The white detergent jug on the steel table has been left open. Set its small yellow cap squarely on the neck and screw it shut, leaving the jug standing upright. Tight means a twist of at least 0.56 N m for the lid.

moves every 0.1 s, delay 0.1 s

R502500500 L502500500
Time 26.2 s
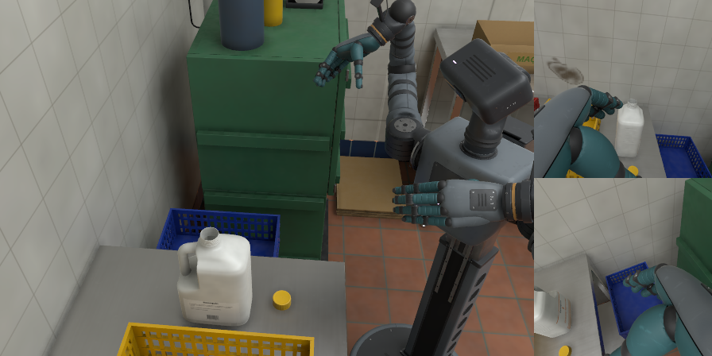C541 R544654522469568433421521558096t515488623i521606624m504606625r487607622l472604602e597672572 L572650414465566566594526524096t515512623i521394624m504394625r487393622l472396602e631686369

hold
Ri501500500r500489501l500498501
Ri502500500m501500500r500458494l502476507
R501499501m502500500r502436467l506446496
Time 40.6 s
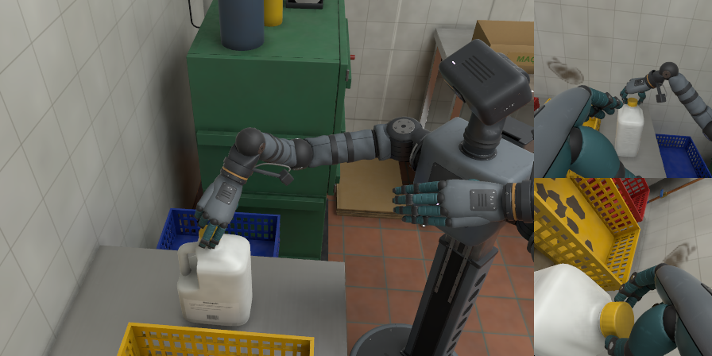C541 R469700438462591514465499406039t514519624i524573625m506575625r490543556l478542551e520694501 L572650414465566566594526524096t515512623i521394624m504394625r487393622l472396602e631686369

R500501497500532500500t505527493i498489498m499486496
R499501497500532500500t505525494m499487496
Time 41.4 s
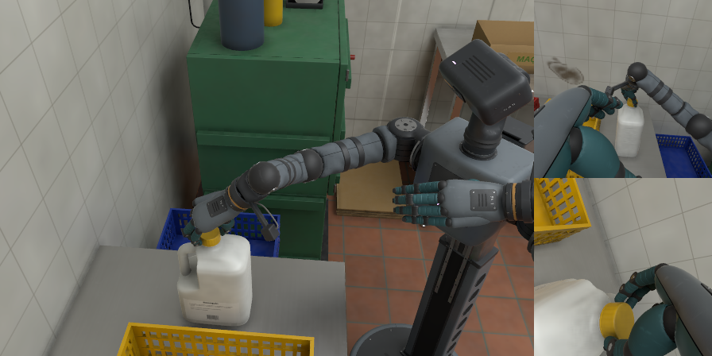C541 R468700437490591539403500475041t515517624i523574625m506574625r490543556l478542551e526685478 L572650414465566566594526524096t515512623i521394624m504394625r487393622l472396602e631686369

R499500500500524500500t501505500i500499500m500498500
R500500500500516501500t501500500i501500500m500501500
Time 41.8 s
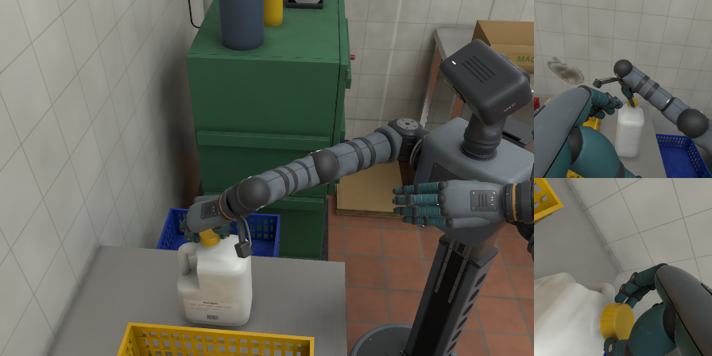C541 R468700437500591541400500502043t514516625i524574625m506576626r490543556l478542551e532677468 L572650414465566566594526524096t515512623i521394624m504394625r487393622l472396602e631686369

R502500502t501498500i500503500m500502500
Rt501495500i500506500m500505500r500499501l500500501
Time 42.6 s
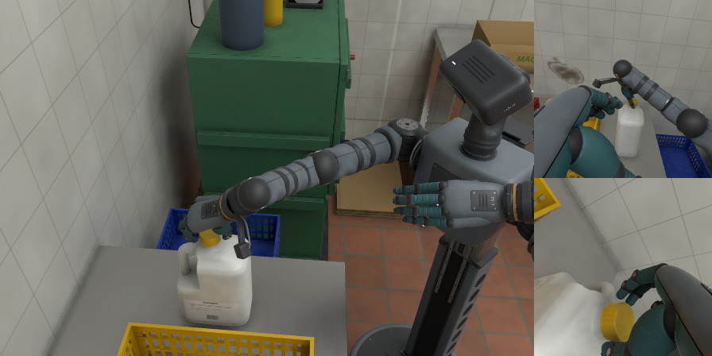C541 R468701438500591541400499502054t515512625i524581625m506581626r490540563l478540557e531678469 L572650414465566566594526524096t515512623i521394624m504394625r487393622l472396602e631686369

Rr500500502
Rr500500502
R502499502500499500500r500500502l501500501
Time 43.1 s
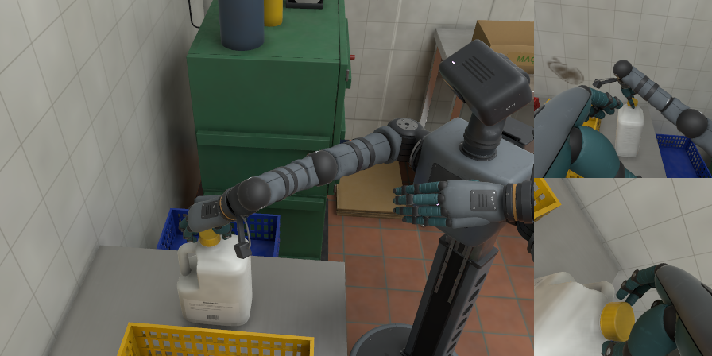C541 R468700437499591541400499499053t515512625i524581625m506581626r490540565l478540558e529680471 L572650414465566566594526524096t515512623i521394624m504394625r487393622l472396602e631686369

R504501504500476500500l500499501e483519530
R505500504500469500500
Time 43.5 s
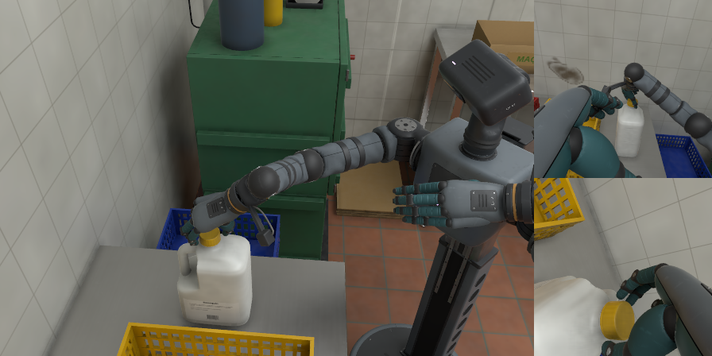C541 R469701438483591538408499460053t515512625i524581625m506581626r490540566l479539560e523689486 L572650414465566566594526524096t515512623i521394624m504394625r487393622l472396602e631686369

R504500503500466500500
R504500504499466500500
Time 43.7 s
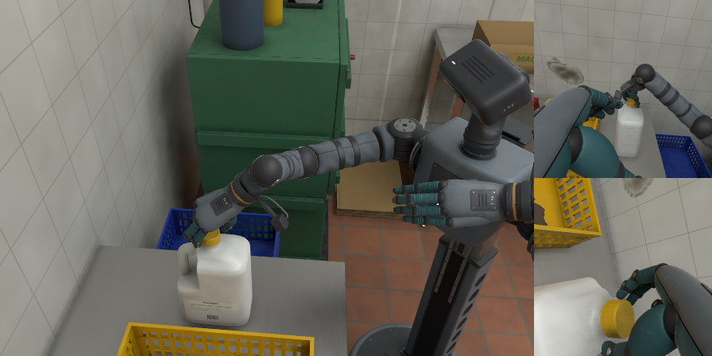C541 R469701438474591532422500438054t515512625i524581625m506581626r490540566l478539560e521692493 L572650414465566566594526524096t515512623i521394624m504394625r487393622l472396602e631686369

R503500504499466499500
R502500504500466499500
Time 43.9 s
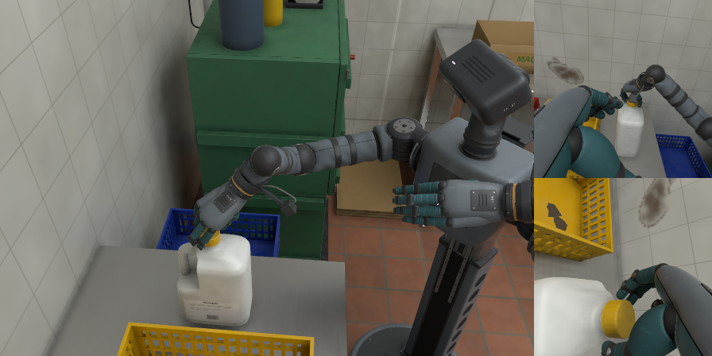C541 R470701439468591526436499423054t515512625i524581625m506581626r490540566l478539560e521693496 L572650414465566566594526524096t515512623i521394624m504394625r487393622l472396602e631686369

R501500504500466500500
R501500504500466500500
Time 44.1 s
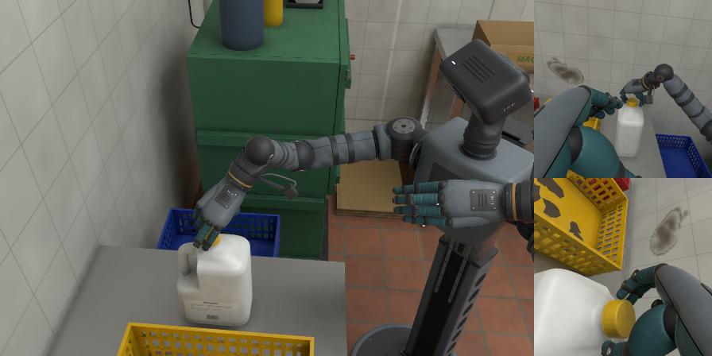C541 R470701439462591514464500407054t515512625i524581625m506581626r490540566l478539560e520694503 L572650414465566566594526524096t515512623i521394624m504394625r487393622l472396602e631686369

R501500504500466500500
R501500504500467500500t500503500i500497500m500497500
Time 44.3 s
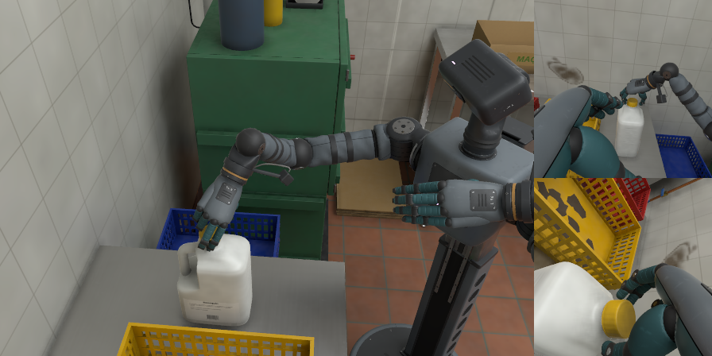C541 R469701439459591504490500401054t515512625i524581625m506581626r490540566l478539560e520694504 L572650414465566566594526524096t515512623i521394624m504394625r487393622l472396602e631686369

R501499503500474500500t500505500i500495500m500495500
R502499501500483500500i500495500m500495500
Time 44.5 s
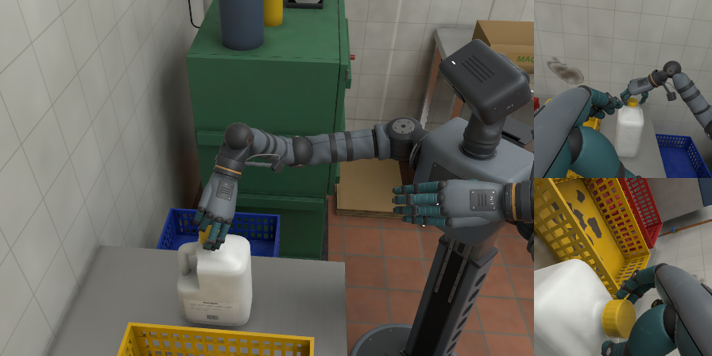C541 R469701440460591494513499401051t515513625i524580625m506580626r490540566l478539560e520693504 L571650414465566566594526524096t515512623i521394624m504394625r487393622l472396602e631686369

R502499500500492500500t500505500i500495500m500500499
R502499501501499500500t500504500i500495500
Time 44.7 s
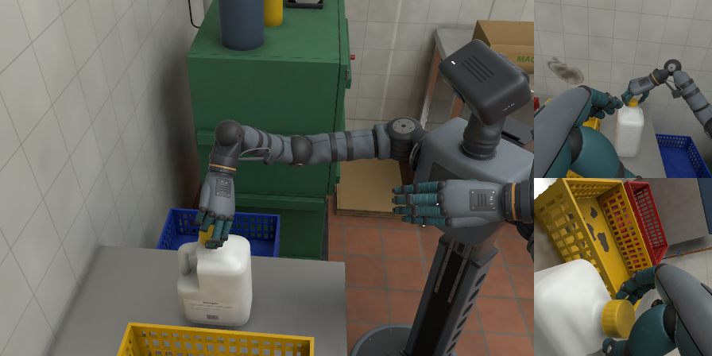C541 R469701439461591490524499403045t515517625i524577625m506577626r490540566l478539560e520692503 L571650414465566566594526524096t515512623i521394624m504394625r487393622l472396602e631686369

R502499501501507500500t500504500i500499500
R502500500500515500500t500505499i500497500m500496500
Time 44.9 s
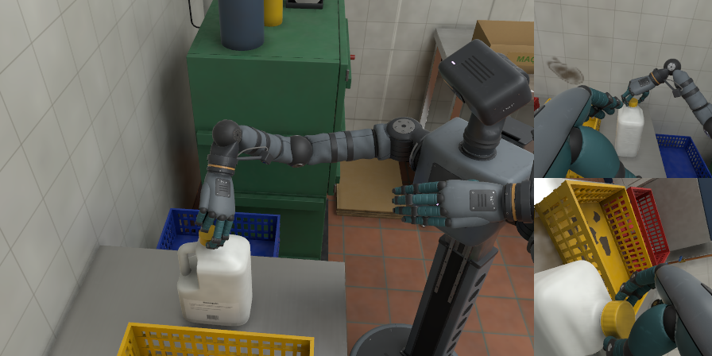C541 R469701439461592491522500403044t515518625i524576626m506579625r490540566l478539560e520692503 L572650414465566566594526524096t515512623i521394624m504394625r487393622l472396602e631686369

R501500500500522500500t501516496i499491498m500490498r500500498l501501498
R501500499500528501500t503526493i498485497m500485497r500500497
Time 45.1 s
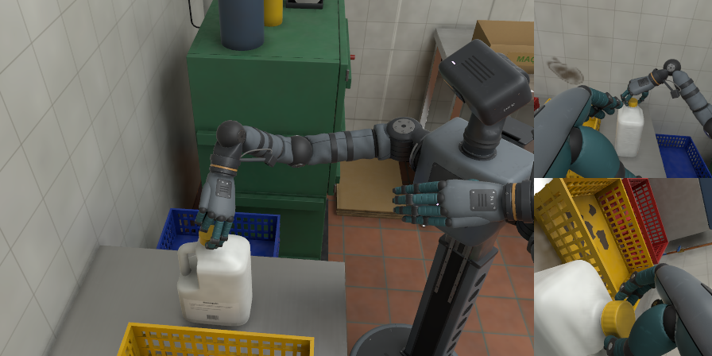C541 R469701439460592496509500400042t515520625i524576626m506578625r490540566l478539560e520693504 L572650414465566566594526524096t515512623i521394624m504394625r487393622l472396602e631686369

R501500499500531501500t503525493l501500497
R500500499500531500500i498485497m500485496r500500497l500500497
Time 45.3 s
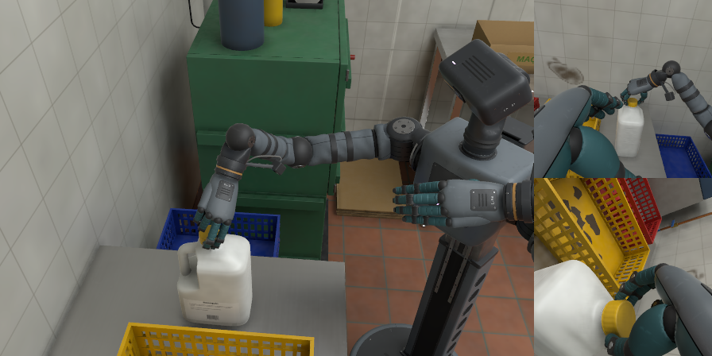C541 R469701439459591506486500401040t515521624i524575625m506577625r490540564l479540558e520694504 L572650414465566566594526524096t515512623i521394624m504394625r487393622l472396602e631686369

R500500499500530500500t502523494m500486496r500500497
R499500500500530500500t502521495i498486498m500487497l500500498
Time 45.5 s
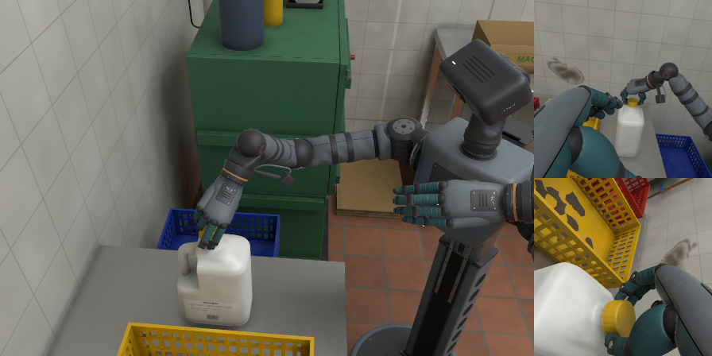C541 R469701439462591515464500407039t516521624i524575625m506576625r490540562l479540556e520694501 L572650414465566566594526524096t515512623i521394624m504394625r487393622l472396602e631686369

R499500500500531500500t501517496i499489498m500489497r500500497l501501498
R499500501500531500500t500512498i499492499m500492499l501501498
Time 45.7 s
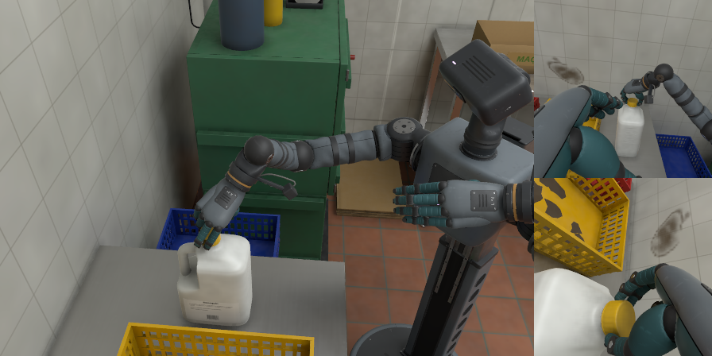C541 R469701439467591523443500418039t516521624i524575626m506576625r490540561l479540555e521693496 L572650414465566566594526524096t515512623i521394624m504394625r487393622l472396602e631686369

R498501501500531500500t500510498i499493499m500493499r500501497l500501498
R498501502500531500500t500511498i498492499l500500498
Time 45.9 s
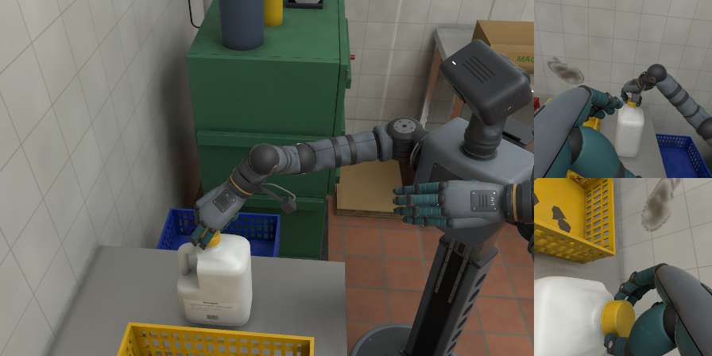C541 R469701438473591530426500433040t516520624i525575626m506576625r490540559l479541553e521691491 L572650413465566566594526524096t515512623i521394624m504394625r487393622l472396602e631686369

R498501503500530500500r500501498l500500498
R498501503500530500500t500514497i498491498m500491498l500501498
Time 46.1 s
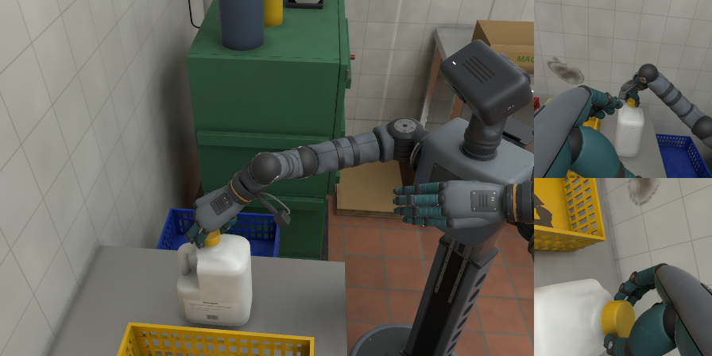C541 R469701438481592535412500453040t516520624i524575626m506576625r490541558l479541552e523689485 L572650413465566566594526524096t515512623i521394624m504394625r487393622l472396602e631686369

R498501503501530500500r499501499
R498501504501529500500t500512498i499492499m500493498
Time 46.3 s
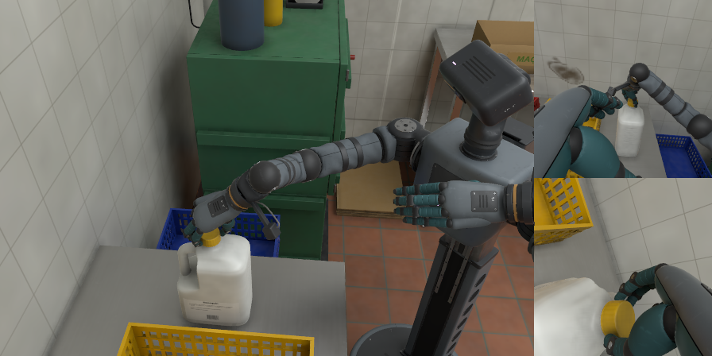C541 R469701438487592538405500468040t516520624i524575626m506576625r490541557l479541551e524687482 L572650413465566566594526524096t515512623i521394624m504394625r487393622l472396602e631686369

R499501505500523500500t500505500i500498500m500498500r500501500l500499500
R500501505500515500500t501500500i500501500m500501500r501499501l500499501
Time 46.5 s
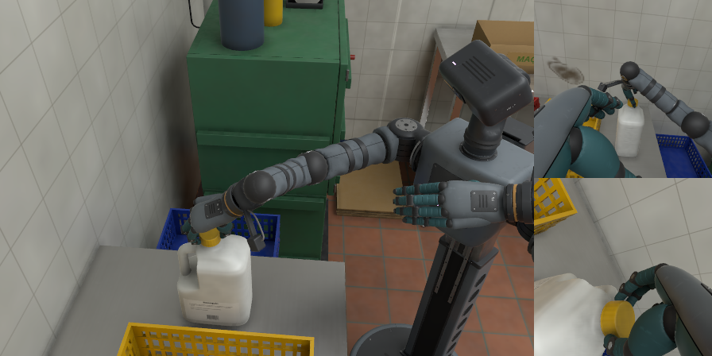C541 R469701438498591541400500495040t516520624i524575625m507576625r490542556l478542551e529680472 L572650413465566566594526524096t515512623i521394624m504394625r487393622l472396602e631686369

R501501505500508500500t500499500i500502500m500502500
Rt499499500i499502500m500502500
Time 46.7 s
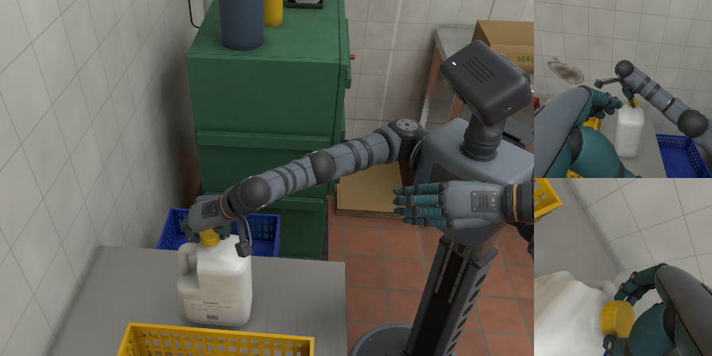C541 R468701438502591541400500504043t517519625i525576626m507577626r491541557l478541551e531678469 L572650413465566566594526524096t515512623i521394624m504394625r487393622l472396602e631686369

Rt499498500i499502500m500502500
Rt499494500i499505500m500505500l501500501
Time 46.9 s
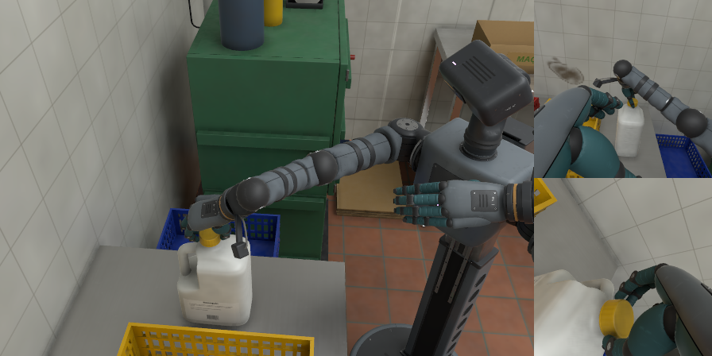C541 R468701439502591540400500506045t517518625i524577626m507578625r491541557l478541552e531678469 L572650414465566566594526524096t515512623i521394624m504394625r487393622l472396602e631686369

Rt499493500i500505500m500503500r499499502l500500503
Rt499495500i500503500r499501505l500499503
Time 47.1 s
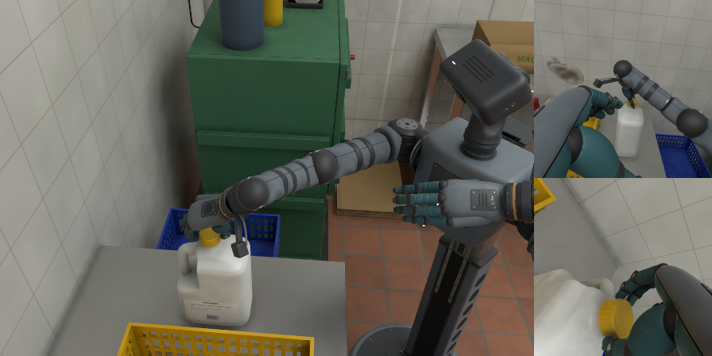C541 R468701439502591540400500505050t516515625i524580626m507581625r491541557l478541552e531678469 L572650414465566566594526524096t515512623i521394624m504394625r487393622l472396602e631686369

Rt499499500r499500505l501498504
R503500499r500500503l501499505
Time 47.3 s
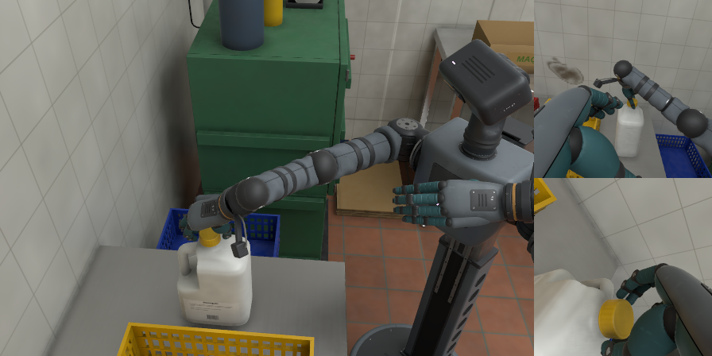C541 R468701439502591540400500505055t516511625i524582626m507582625r490541561l478540555e531678469 L572650414465566566594526524096t515512623i521394624m504394625r487393622l472396602e631686369

Rr500500502
R502500501r500500502
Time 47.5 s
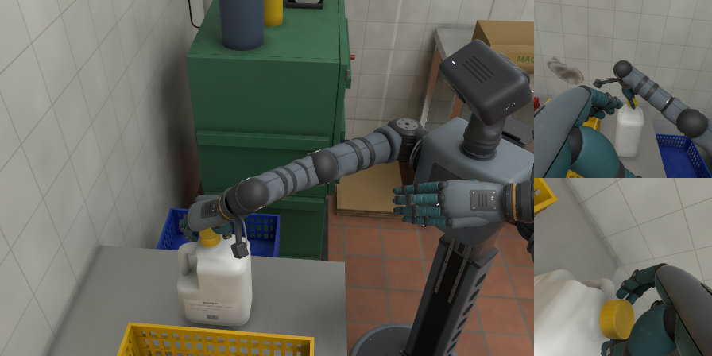C541 R468701438502591540400500505054t515512625i524582626m507582625r490540563l479539557e531677469 L572650414465566566594526524096t515512623i521394624m504394625r487393622l472396602e631686369

Rr500500502
R502500502r500500502l500500501
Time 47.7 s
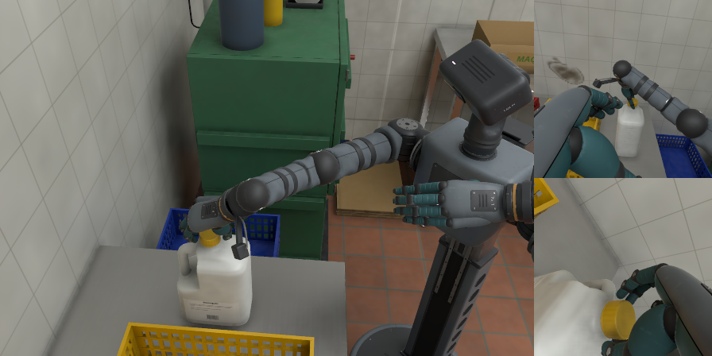C541 R468701438502591541400500505054t515512625i524582626m507582625r490541564l479539559e532677468 L572650414465566566594526524096t515512623i521394624m504394625r487393622l472396602e631686369

Rr500500502
R502500502500494500500
